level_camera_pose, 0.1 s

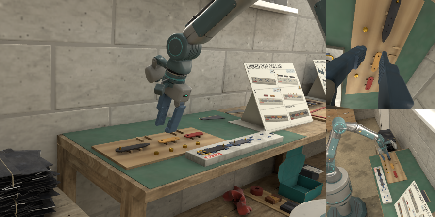R 15 270 971, -19 96 22, -64 -29 72, 35. Camera 1185, 2 23 97, 100 -8 0
R504568493481596522436471572035

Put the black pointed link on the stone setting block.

R490568489479595524437468571035
